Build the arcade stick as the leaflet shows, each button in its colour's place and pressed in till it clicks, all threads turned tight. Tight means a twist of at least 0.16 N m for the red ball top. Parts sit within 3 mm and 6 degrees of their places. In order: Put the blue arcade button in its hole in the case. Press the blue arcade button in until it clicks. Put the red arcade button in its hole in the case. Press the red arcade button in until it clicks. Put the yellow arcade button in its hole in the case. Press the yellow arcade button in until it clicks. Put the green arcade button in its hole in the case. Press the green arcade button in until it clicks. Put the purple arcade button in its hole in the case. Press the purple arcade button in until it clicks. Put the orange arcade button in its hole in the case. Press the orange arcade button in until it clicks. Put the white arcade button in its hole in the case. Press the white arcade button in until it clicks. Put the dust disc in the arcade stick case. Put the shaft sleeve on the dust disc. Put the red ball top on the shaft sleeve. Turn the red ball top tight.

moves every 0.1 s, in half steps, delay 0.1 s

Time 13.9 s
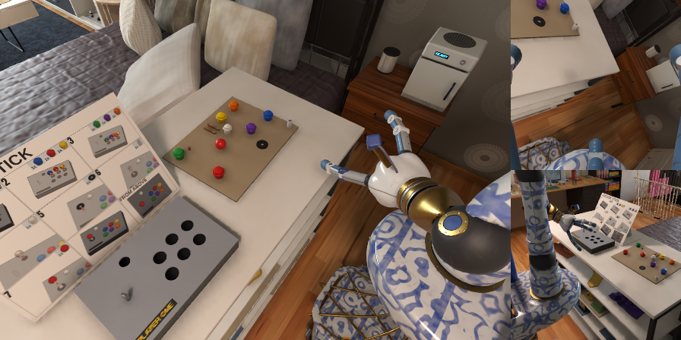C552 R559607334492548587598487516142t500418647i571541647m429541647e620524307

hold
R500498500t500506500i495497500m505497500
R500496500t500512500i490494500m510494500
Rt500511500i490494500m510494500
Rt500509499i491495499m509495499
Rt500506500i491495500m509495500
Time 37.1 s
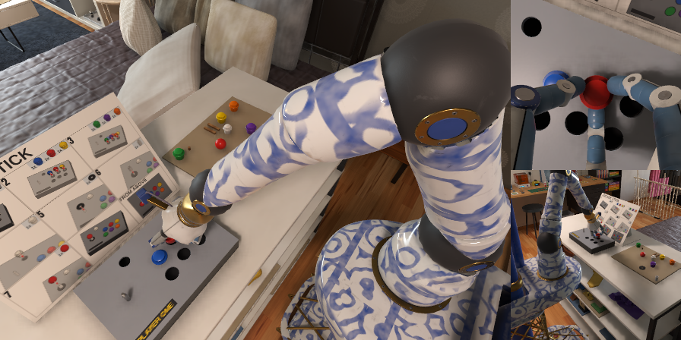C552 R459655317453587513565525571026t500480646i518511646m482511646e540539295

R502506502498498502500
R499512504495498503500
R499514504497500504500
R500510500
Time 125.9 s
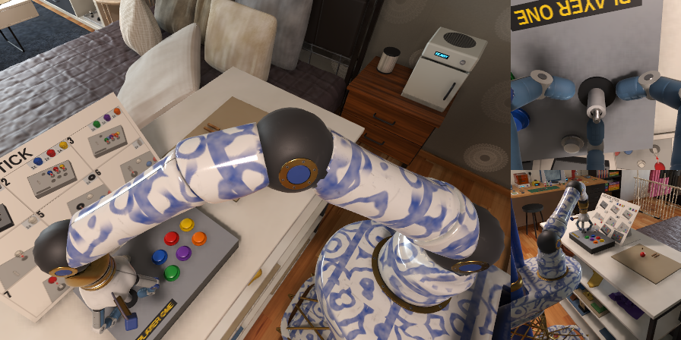C552 R441661285500600500402499478044t500470633i526515632m474515632e514566301

R501452504502500500500
R508430522503496505500
R517422542506490509500e542442524
R526440572512482514500
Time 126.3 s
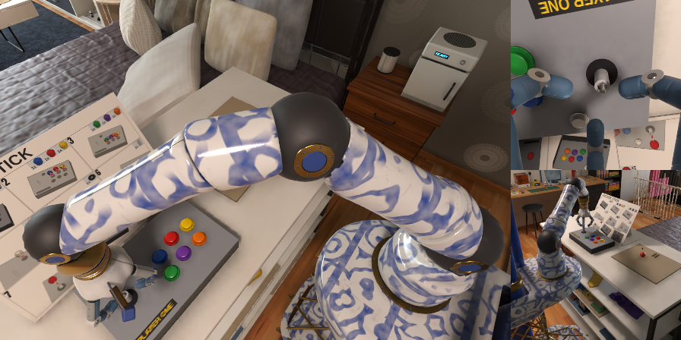C552 R442651288497600501403497476047t500469633i527515632m473515632e518561301

R534468594515476519500
R538486602515474521500
R540492605514474523500
R537494608516474523500
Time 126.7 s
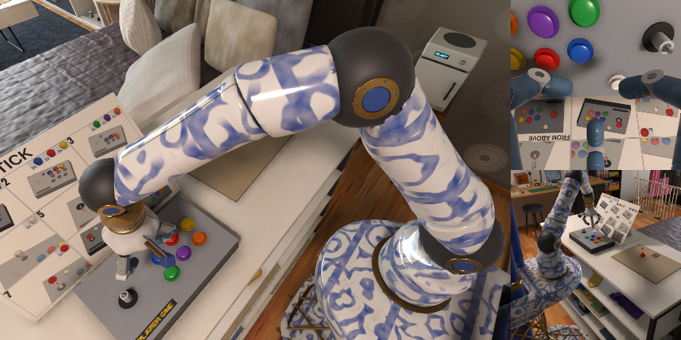C552 R449644307481598510410487459047t500469633i527515632m473515632e531547309

R538494606516474521500
R538496606515474519500
R538498606512474514500
R537502608509474508500
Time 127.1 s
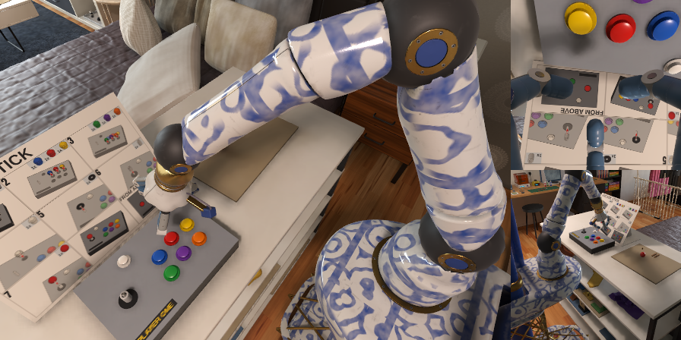C552 R456643330464592515422479440047t500469633i527515632m473515632e544539315

R536504606506474501500
R535508608503474492500
R533510608501474486500
R533514608500474480500
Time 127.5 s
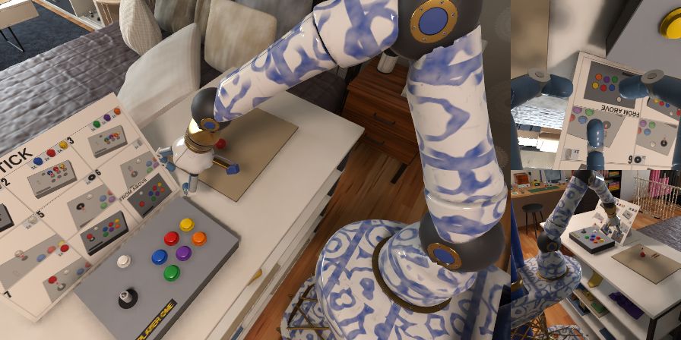C552 R464644353463592512435483426047t500469633i527515632m473515632e552539328

R533516608498474475500
R532516605497474473500
R530516605497474473500
R531518607497474471500
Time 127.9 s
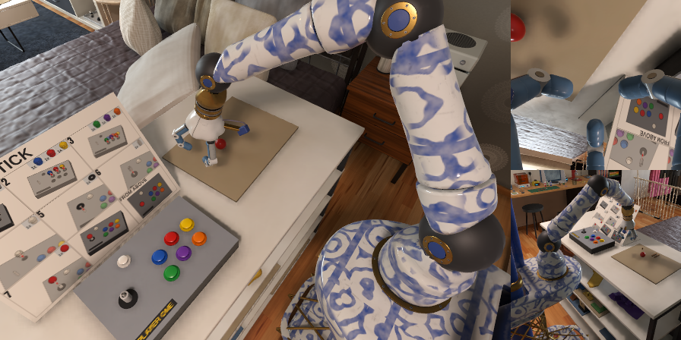C552 R471647375479598504448492415047t500469633i527515632m472515632e553549345

R530520603499474473500
R528528592500476476500
R521538573499482482500
R512542545500488488500
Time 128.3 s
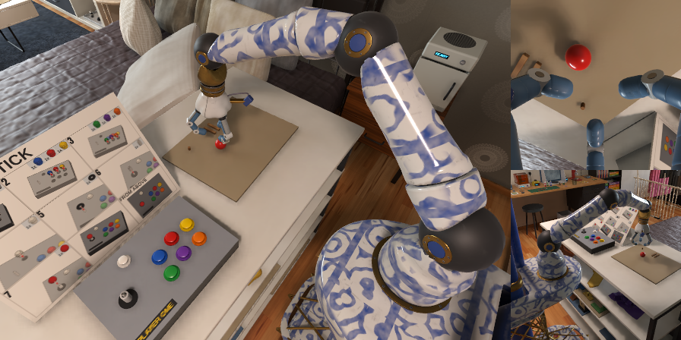C552 R478653396496600500463498407047t500469633i527515632m472515632e549564356

R505538519
R501522504
hold
hold
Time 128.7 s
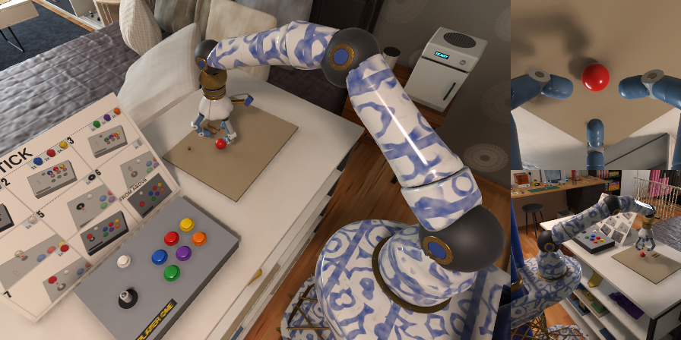C552 R479659400500600500467500406047t500469633i527515632m472515632e545572359

R498500498
hold
hold
R500514500
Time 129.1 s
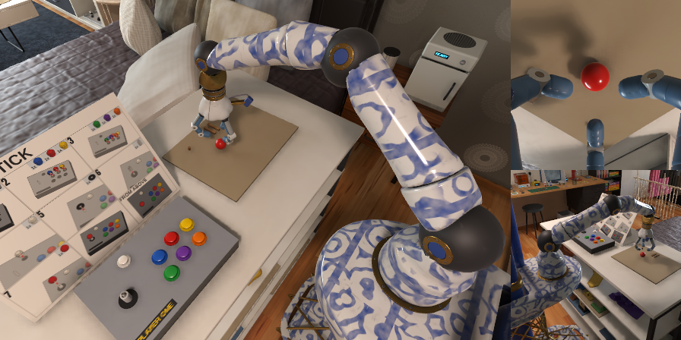C552 R479659400500600500467500406047t500469633i527515632m472515632e545571359

R502528500
R502540500
R500540500t500502500i498499501m502499501
R500538498t500501500i498499500m502499500
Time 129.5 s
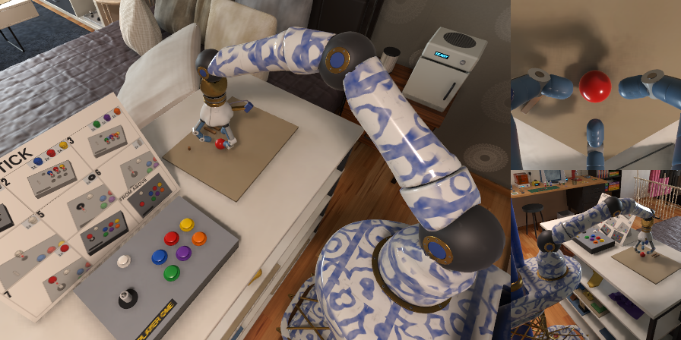C552 R479666400500600500467500406047t500469633i527515632m473515632e545573360

R502530498t500503499i495497498m505498498
R502516500t500498501i499500500m501500500
Rt500502499i496498499m504498499
Rt500501500i501501501m499501501
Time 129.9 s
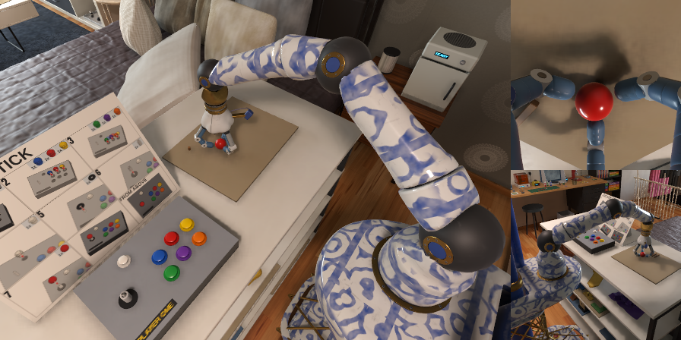C552 R480671400500600500467500406041t500470633i524514632m476514632e544576361

R500500500
Rt500503500i498499501m501499501
Rt500505500i496498500m504498500
Rt500505500
Rt500504500i496497500m504498500
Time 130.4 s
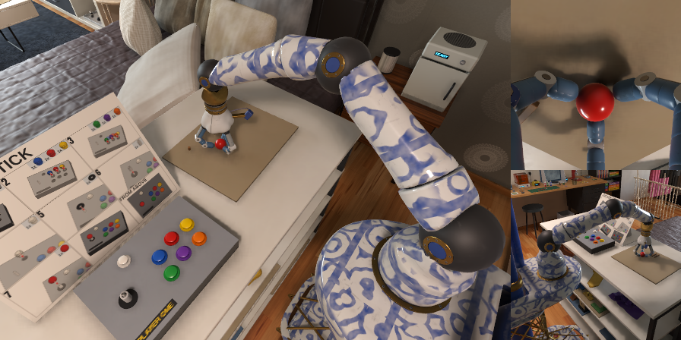C552 R479671400500600500467500406034t500475632i522513633m478513632e544576361

Rt500498500i500499500m504498500
Rt500499499i498499499m501499499
Rt500503498i494497496m505497497
Rt500507496i490495494m508495494
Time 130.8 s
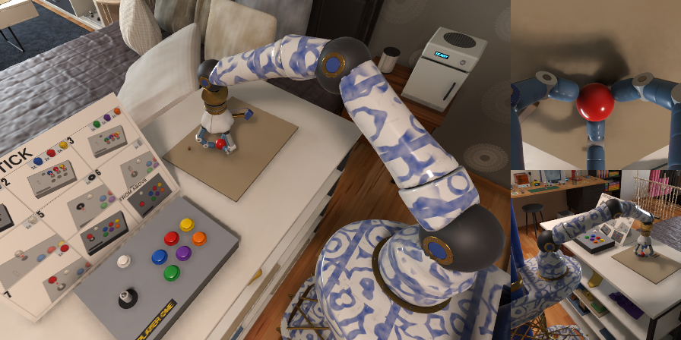C552 R479671400500600500467500406032t500474632i521512633m480511632e544576361

Rt500505498i493496496m507496496
R500500500m506497497
R500502500
hold
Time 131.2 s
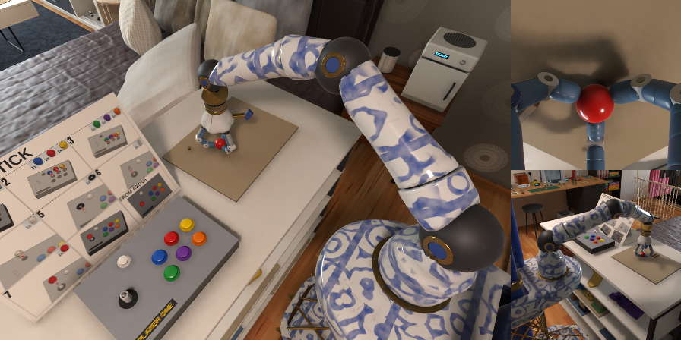C552 R479671400500600500467500406030t500476632i519511631m481511631e544576361

hold
hold
R500478500
R500454498
R497428491502496500500
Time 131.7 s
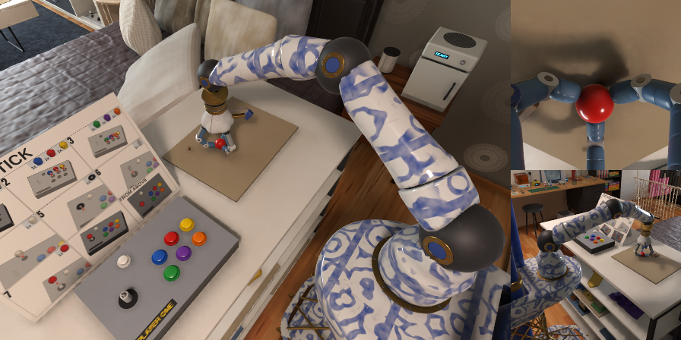C552 R479670400500600500467500406030t500476632i519511632m481511631e544576361

R494414479504492503500
R486426453506484509500e529436475
R479450427512476514500t500505498m507497497
R475468414513470517500t500504498i494497497m506497497
